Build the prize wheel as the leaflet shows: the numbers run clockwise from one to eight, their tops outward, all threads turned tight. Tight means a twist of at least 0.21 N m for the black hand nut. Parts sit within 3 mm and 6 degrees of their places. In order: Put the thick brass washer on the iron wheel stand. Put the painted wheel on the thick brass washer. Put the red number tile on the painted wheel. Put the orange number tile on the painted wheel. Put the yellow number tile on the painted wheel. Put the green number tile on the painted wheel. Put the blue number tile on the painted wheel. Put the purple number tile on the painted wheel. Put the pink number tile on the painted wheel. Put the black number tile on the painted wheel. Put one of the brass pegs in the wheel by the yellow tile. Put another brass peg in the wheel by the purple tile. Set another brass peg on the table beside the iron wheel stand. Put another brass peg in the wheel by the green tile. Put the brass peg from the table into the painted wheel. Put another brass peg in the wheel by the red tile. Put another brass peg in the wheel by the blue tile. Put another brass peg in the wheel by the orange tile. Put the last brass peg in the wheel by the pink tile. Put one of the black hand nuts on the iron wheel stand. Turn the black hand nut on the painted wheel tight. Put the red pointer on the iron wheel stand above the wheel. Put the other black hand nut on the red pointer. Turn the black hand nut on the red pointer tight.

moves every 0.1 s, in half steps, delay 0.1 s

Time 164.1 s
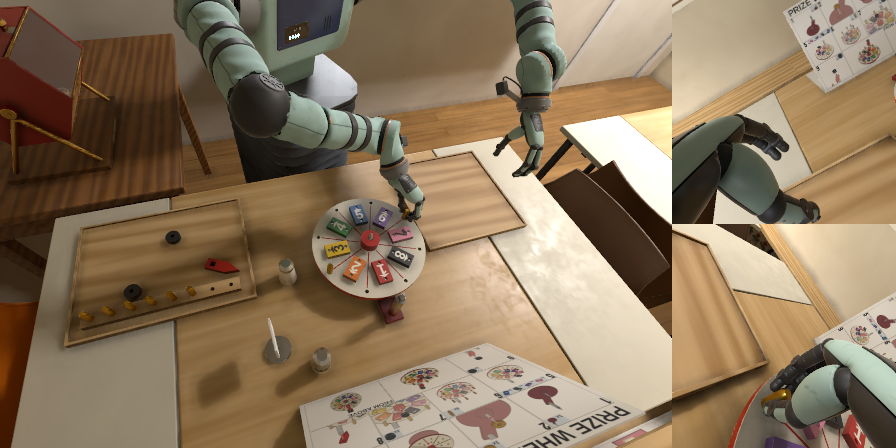C556 R554654366505600496568494427011t512529605i518551605m503552605e476577356 L609626384473596487459501591058t513496604i518426605m504426605e605561480

Rt500492500m500506500
hold
hold
hold
hold
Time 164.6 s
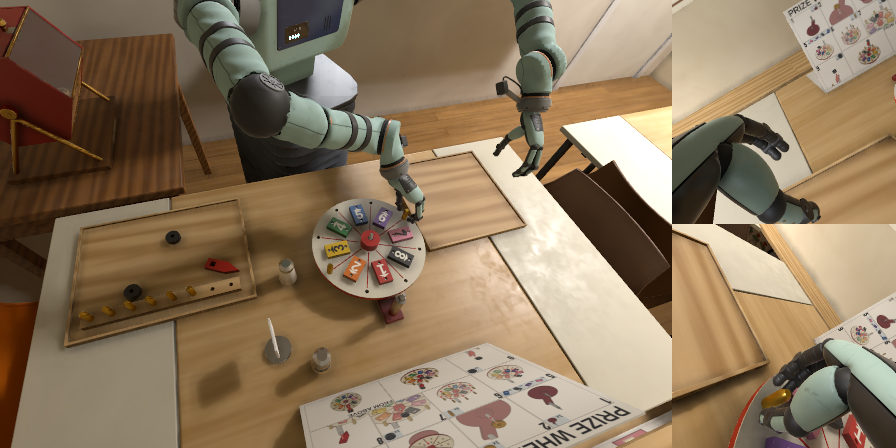C556 R554654366505600496568494427026t512521605i518559605m503559605e476577356 L609626384473596487459501591058t513496604i518426605m504426605e605561480

R498488501
R498468501e498472497
R485458495502502499500e488462491
R462462484502508499500
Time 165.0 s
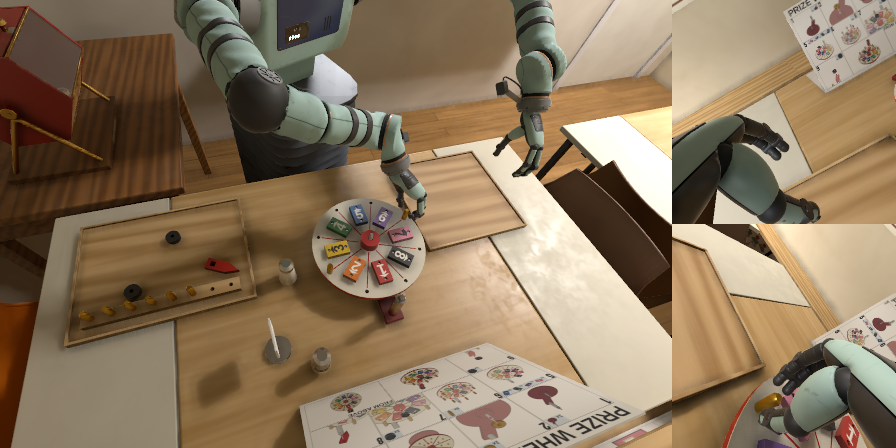C556 R553650365505600497568494427026t512520605i518559605m503559605e476575355 L609626384473596487459501591058t513496604i518426605m504426605e605561480

R434474473500512500500
R409490462501516502500
R396500456501520502500
R389504453501520502500e409482478
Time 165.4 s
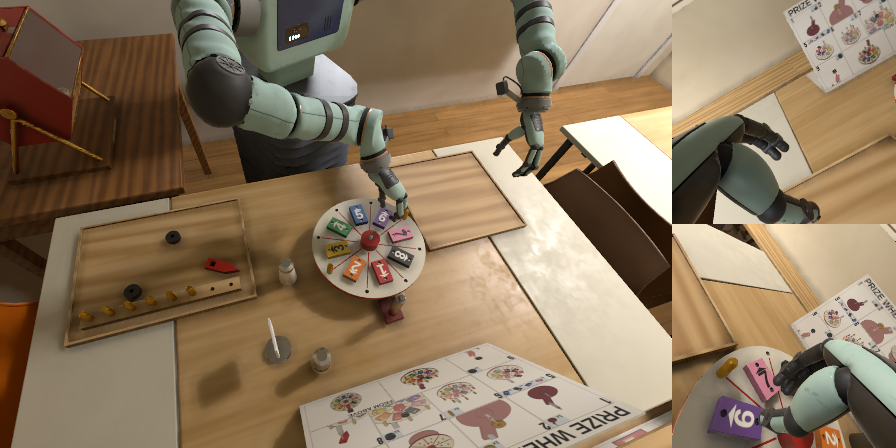C556 R538645359505600497560494420026t512520605i518559605m503559605e464569350 L609626384473596487459501591058t513496604i518426605m504426605e605561480

R386504453504520502500e407482487
R384506452504522502500e401486493
R384506452501522502500e400484498
R384506452502522503500
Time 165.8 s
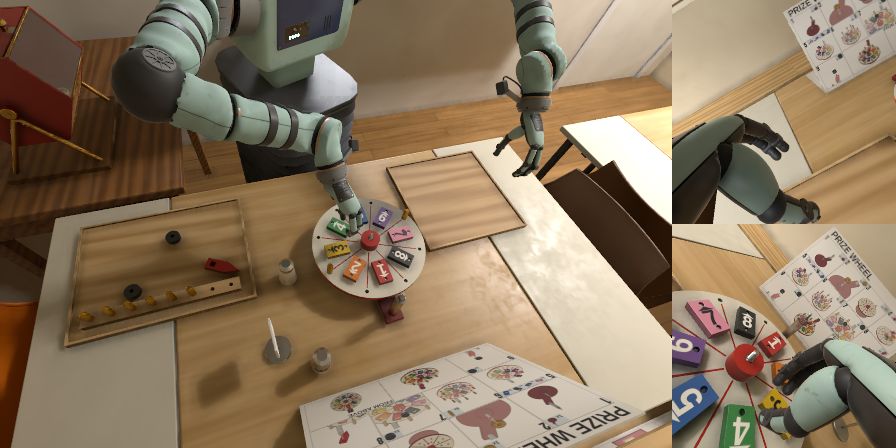C556 R513646348505600498547496412026t512520605i518559605m503559605e443565347 L609626384473596487459501591058t513496604i518426605m504426605e605561480

R385504451502522503500
R385504451501522502500
R386506453501520502500
R386506453502520503500e416480535
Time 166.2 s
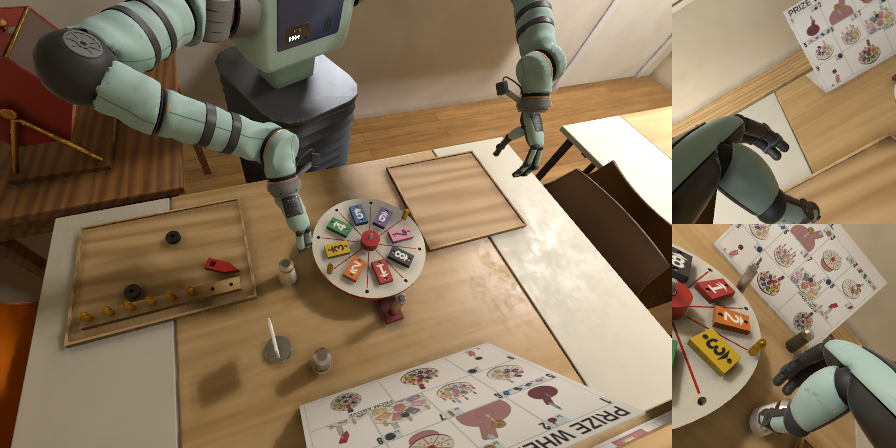C556 R488646337503600499532498405026t512520605i518559605m503559605e420562350 L609626384473596487459501591058t513496604i518426605m504426605e605561480

R386504453500522504500e424480537
R387504454499522503500e426480541
R387504454501520502500e433482544
R386504453501520502500e442484543
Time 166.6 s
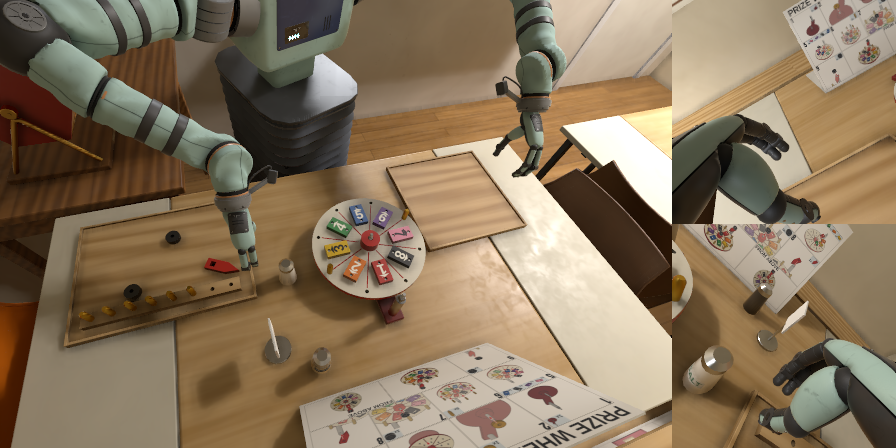C556 R463647327502600499516499401026t512520605i518559605m503559605e402559358 L609626384473596487459501591058t513496604i518426605m504426605e605561480

R390508455501520502500e453490538
R397512458499520503500e467490530
R414522464499516503500
R439534474501512502500
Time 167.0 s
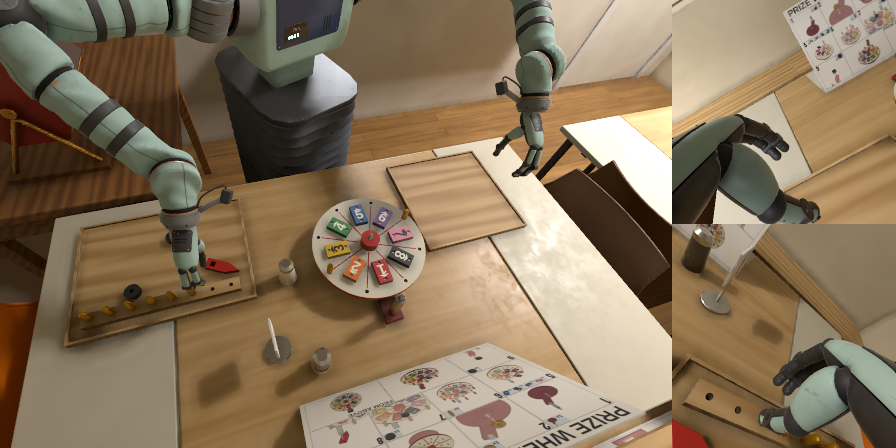C556 R440649317501600500502500400026t512520605i518559605m503559605e392556367 L609626384473596487459501591058t513496604i518426605m504426605e605561480

R466532486500508500500
R486516497
R497504502498500501500
hold
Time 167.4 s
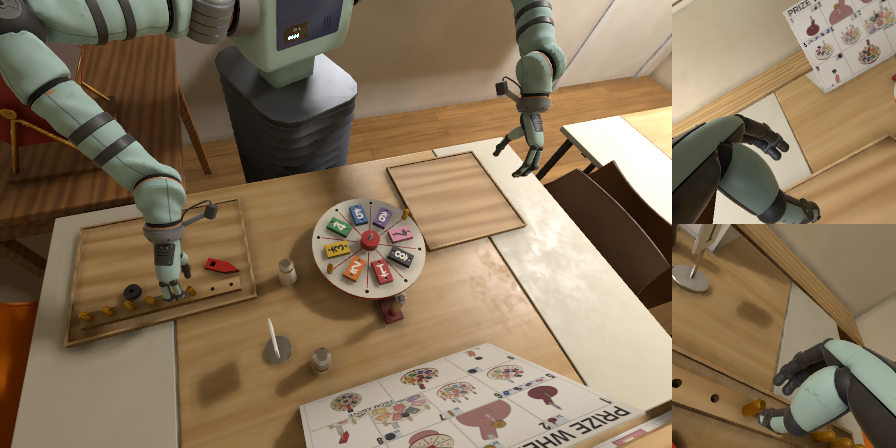C556 R434654314501600500498500400026t512520605i518559605m503559605e391557366 L609626384473596488459501591058t513496604i518426605m504426605e605561480

hold
R501502502
R501504502
R501518502500498500500
R501534502
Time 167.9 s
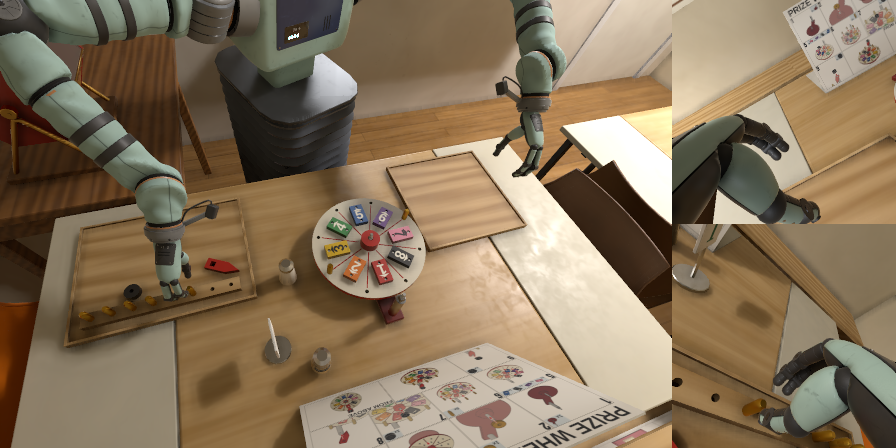C556 R434654314500600500498500400026t512520605i518559605m503559605e392557366 L609626384473596487459501591058t513496604i518426605m504426605e605561480

R501538502500498500500
R500532500
R501518502
hold
